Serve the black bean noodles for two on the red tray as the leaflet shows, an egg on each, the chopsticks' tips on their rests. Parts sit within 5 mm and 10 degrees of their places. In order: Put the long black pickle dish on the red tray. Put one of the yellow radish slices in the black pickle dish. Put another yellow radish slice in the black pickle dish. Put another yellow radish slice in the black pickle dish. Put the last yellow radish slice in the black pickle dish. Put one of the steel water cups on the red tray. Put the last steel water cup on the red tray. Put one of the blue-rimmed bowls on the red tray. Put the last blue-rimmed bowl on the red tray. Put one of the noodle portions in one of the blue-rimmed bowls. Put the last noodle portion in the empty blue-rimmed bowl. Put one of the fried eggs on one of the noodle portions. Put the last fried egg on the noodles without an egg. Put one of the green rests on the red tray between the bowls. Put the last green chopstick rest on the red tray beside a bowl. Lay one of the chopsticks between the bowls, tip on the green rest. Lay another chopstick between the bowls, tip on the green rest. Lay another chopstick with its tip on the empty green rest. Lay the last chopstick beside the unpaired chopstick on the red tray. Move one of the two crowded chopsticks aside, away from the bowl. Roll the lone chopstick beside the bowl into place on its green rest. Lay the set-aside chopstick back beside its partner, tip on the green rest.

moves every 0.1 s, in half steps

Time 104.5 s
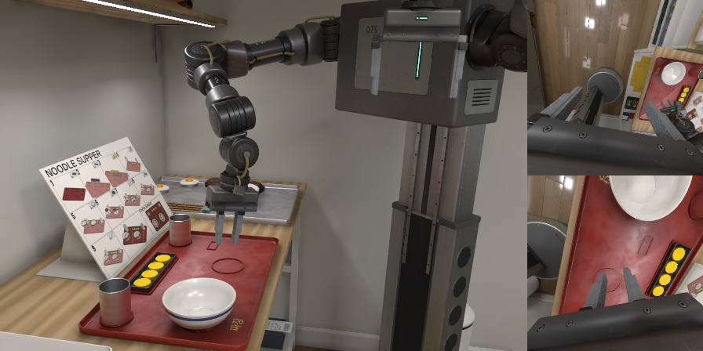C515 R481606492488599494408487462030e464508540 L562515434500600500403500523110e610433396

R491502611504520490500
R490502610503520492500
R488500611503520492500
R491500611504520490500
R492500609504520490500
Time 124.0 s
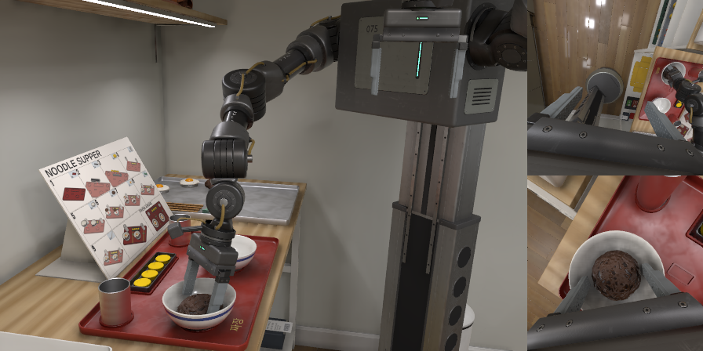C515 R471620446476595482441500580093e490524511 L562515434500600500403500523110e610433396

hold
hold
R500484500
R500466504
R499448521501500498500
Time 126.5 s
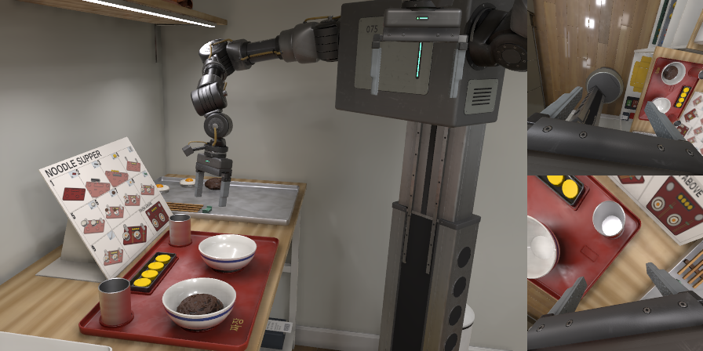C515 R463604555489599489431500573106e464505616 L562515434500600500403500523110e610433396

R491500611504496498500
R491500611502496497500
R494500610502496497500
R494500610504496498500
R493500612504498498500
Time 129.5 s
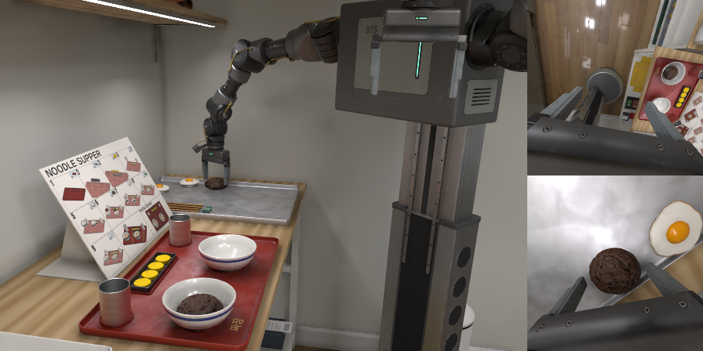C515 R455624673500600500422500563106e488502649 L561515434500600500403500523110e610433396

R502506501
hold
hold
R500500500500500500478
R500502500
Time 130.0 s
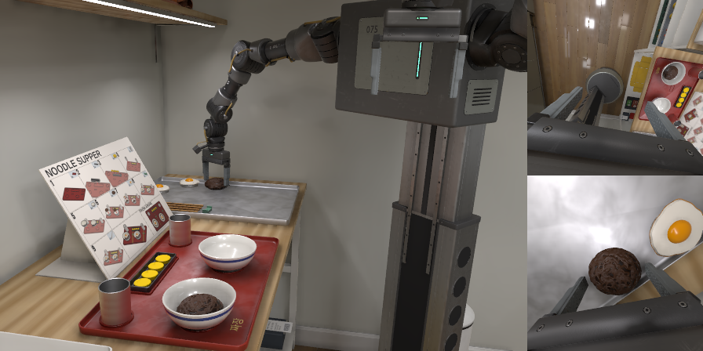C515 R455624673500600500422500563094e488503648 L562515434500600500403500523110e610433396

hold
hold
hold
hold
R501484498
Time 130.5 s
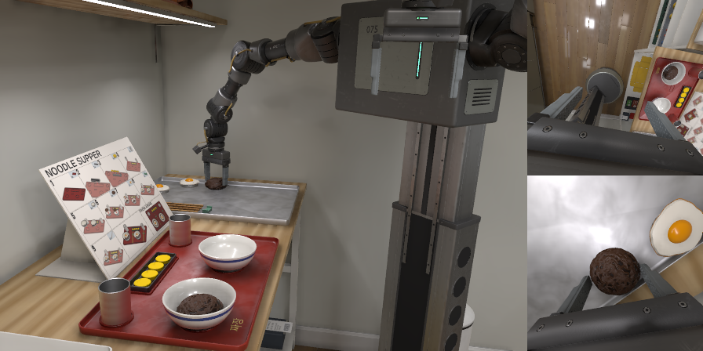C515 R455624673500600500422500563086e487503648 L562515434500600500403500523110e610433396

R501464498500500500497
R503438492
R504418479
R508412458e554442542
R510416435
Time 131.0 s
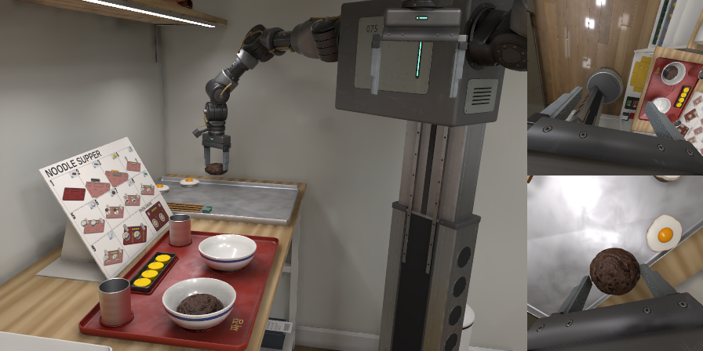C515 R456606666500600500422500563086e498491657 L562515434500600500403500523110e610433396

R512432418
R513450402
R515468391
R515480386
R516490389
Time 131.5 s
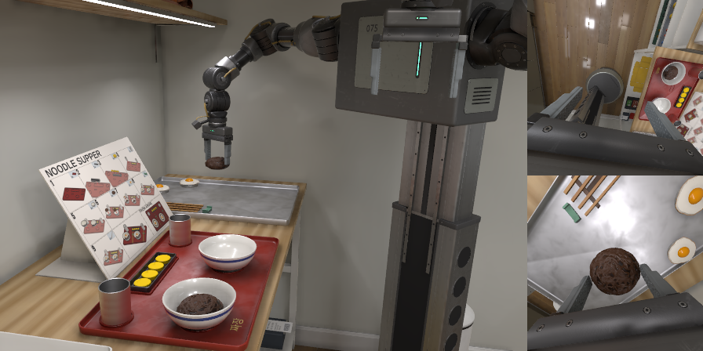C515 R460596639500600500422499563086e503486660 L562515434500600500403500523110e610433396

R517496388
R518500386
R517500388
R516498389
R517498388
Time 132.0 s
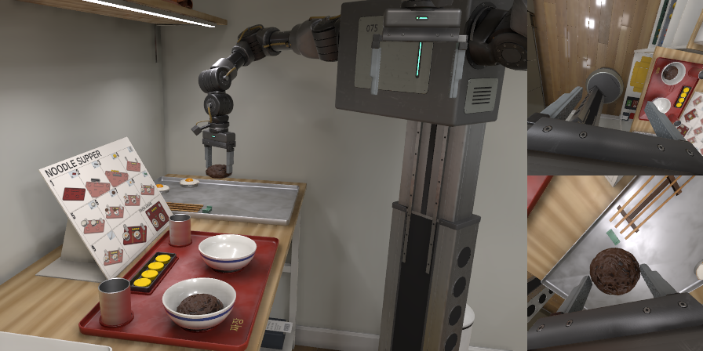C515 R465595609500600500422500563086e493491654 L562515434500600500403500523110e610433396

R519500389
R518500386
R517498388
R517498388
R517500388e432530409
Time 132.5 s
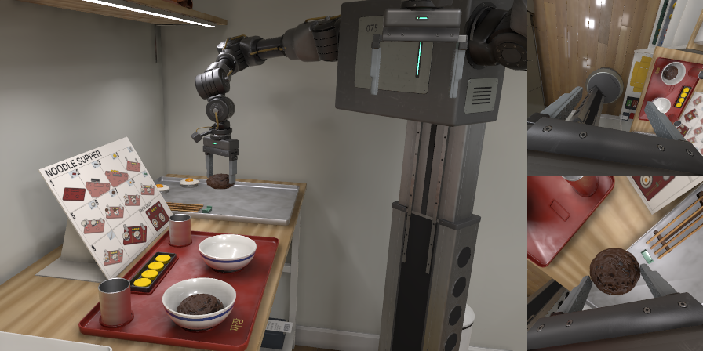C515 R469595579500600500422500563086e476501637 L562515434500600500403500523110e610433396

R518500386
R517498388e438518392
R519498389e443504381
R518498386e445486370
R517498388e456482368
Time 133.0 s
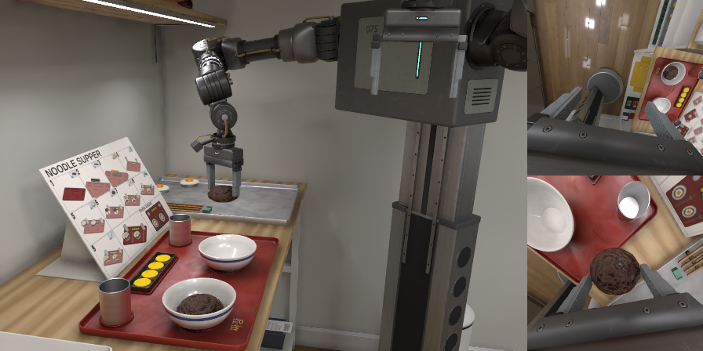C515 R474596549500600500422500563086e460504606 L562515434500600500403500523110e610433396

R518500390e470490372
R519504389e480490371
R517510392e491498376
R516518394e501512387
R518536398e511530393
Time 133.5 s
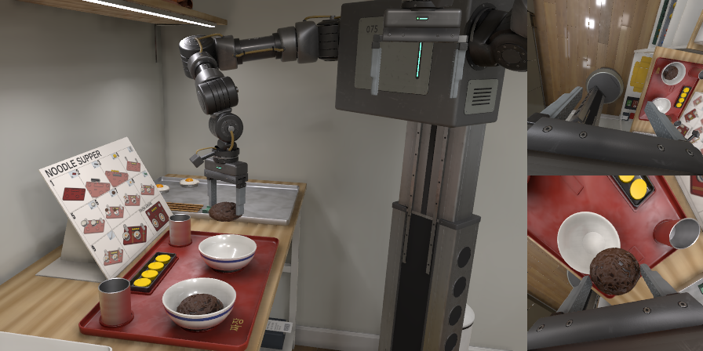C515 R478599520500600500422500563086e455503572 L562515434500600500403500523110e610433396

R516552408e518538405
R512566429
R507570452
R504560479e519552481
R500544496
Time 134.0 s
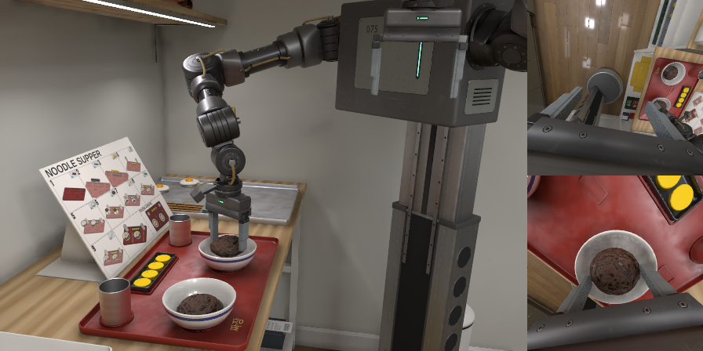C515 R481616505500600501422500563086e461515554 L562515434500600500403500523110e610433396

R499524502
hold
hold
hold
R500506500
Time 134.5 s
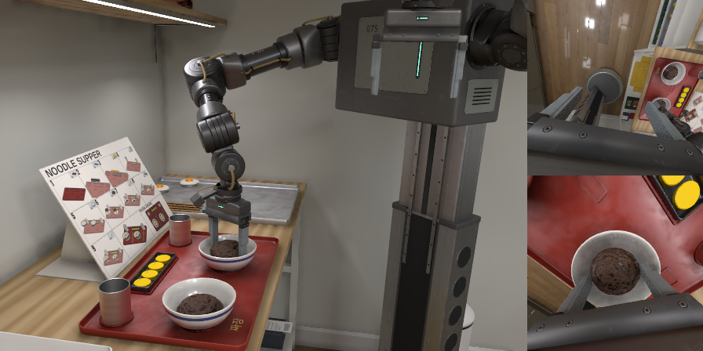C515 R481618505500600500422500563086e461518555 L562515434500600500403500523110e610433396

R499514502
R499516502
R500512500500498500506
R501508498
hold
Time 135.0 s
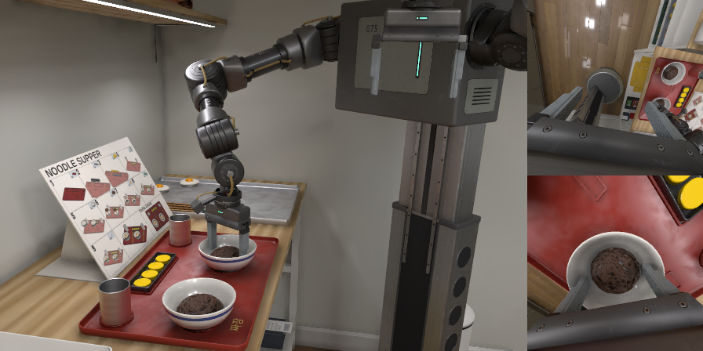C515 R480621505500600500422500562092e462520554 L562515434500600500403500523110e610433396

R502500501
hold
hold
hold
R500484500
R498464503500502500500
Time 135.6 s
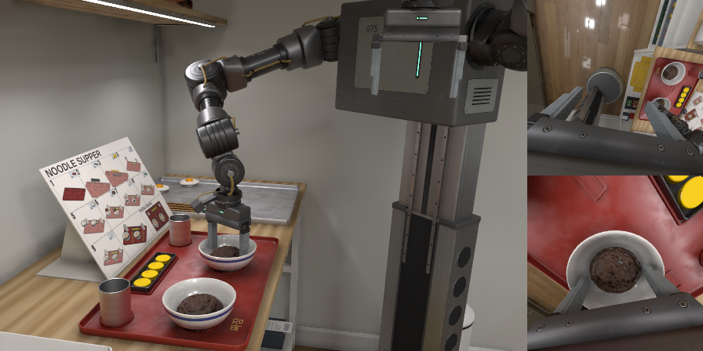C515 R481620505500600500422500562092e462520554 L562515434500600500403500523110e610433396

R490446520499504502500
R479440541496508502497
R466446564495514504500
R455460585494518506500
R449476598493518507500
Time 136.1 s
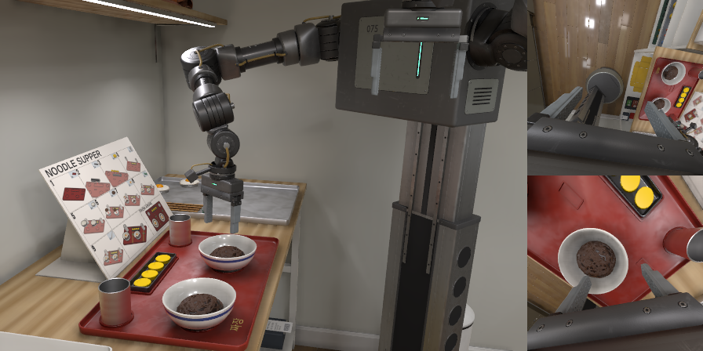C515 R474607518496600497428500569089e457510572 L562515434500600500403500523110e610433396

R448486600493520507500
R449494598493520507500e508482619
R449498598493520507500e516482617
R449500598495520508500
R447500602495520508500
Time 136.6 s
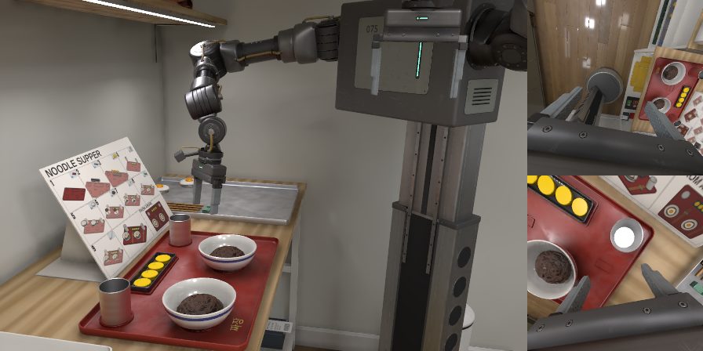C515 R460605545488599492442500582089e459506604 L562515434500600500403500523110e610433396

R447498599495520508500
R448498600494520510500
R448500600494520510500
R447500602496520510500
R448498600496520510500
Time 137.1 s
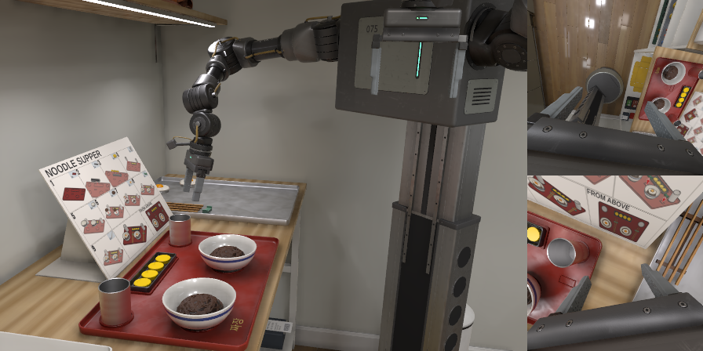C515 R446605572478597490458500591089e471502630 L562515434500600500403500523110e610433396

R448498597495520511500
R447498602495520511500
R447498602498520511500
R447498602498520511500
R447498602498520511500
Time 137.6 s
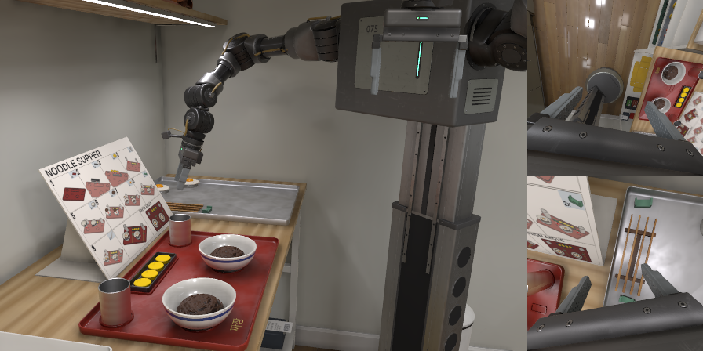C515 R431604599467594492476500597089e482498644 L562515434500600500403500523110e610433396

R450498601498520511500
R448498600498520511500
R446498603500520512500
R448500600500520512500
R449502603500520512500
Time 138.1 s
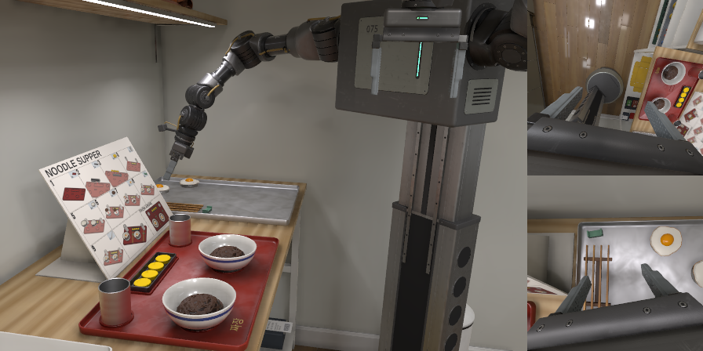C515 R417604626458591498494500600089e487497648 L562515434500600500403500523110e610433396

R450504601500520512500
R450512601500520512500
R450524596501520510500e475526472
R459542583502518508500
R467550560502512508500
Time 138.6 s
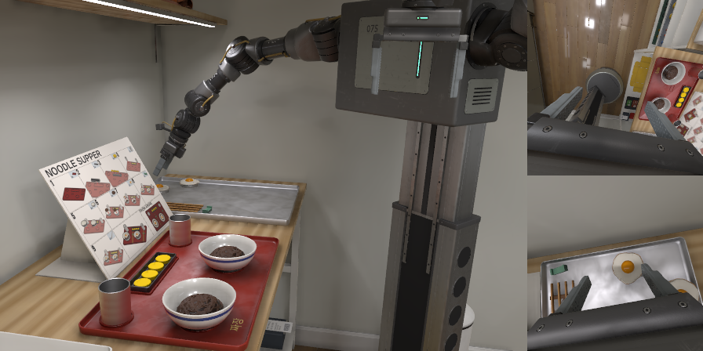C515 R404609652450586505512501599089e482503643 L562515434500600500403500523110e610433396

R484552537502508504500
R493542515
R499524502
hold
hold
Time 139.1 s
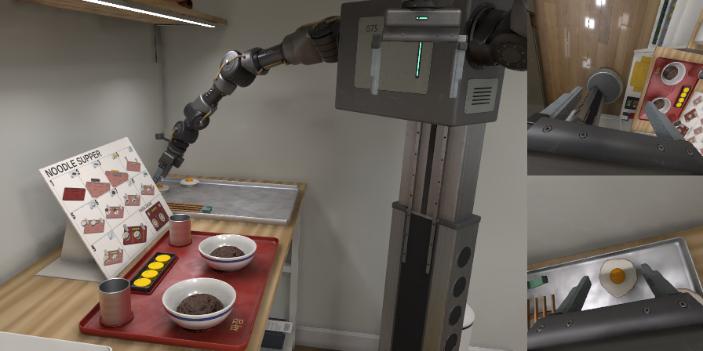C515 R402618657449585508515500599089e479513637 L562515434500600500403500523110e610433396

hold
R499516502
R496532502
R497538501
R499528502
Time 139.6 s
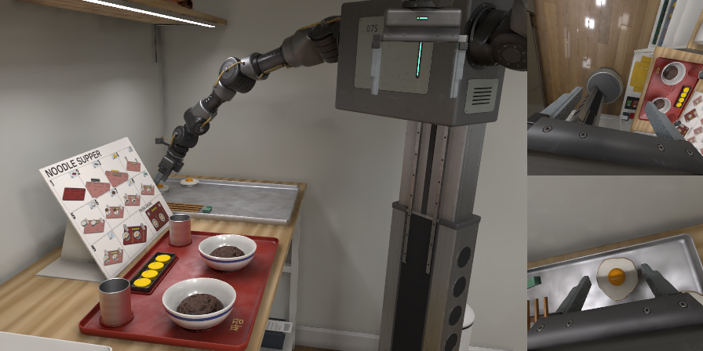C515 R401623657449586508515500599089e479519633 L562515434500600500403500523110e610433396

R500518500
R500508500
hold
hold
R501500498500500500482
R500500500
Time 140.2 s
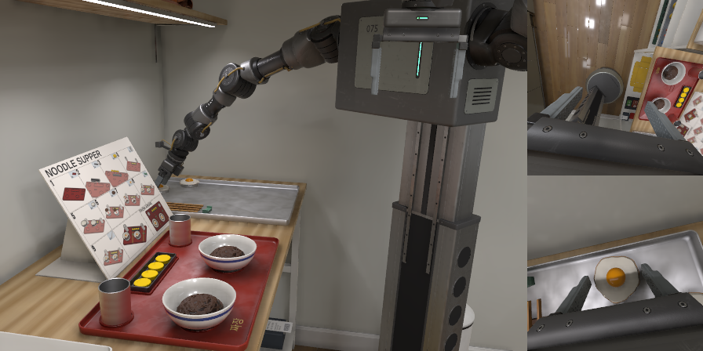C515 R401626657449585508515500599089e479523632 L562515434500600500403500523110e610433396

hold
R500500500
hold
hold
R501484498
R501464498
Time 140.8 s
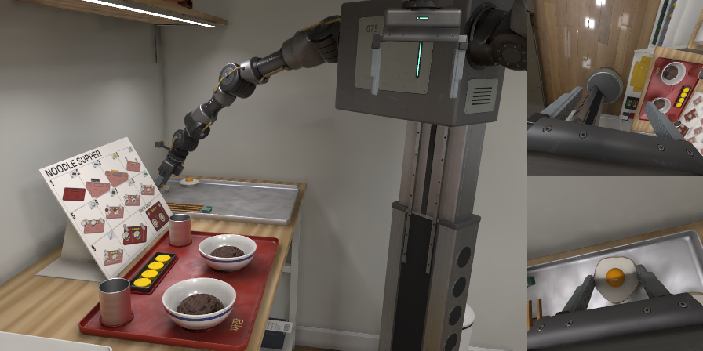C515 R401625657449585508515500599075e479521632 L562515434500600500403500523110e610433396

R505440492
R513424480499498502500
R525420457500496500500
R535428434500494500500
R541444417498494499500
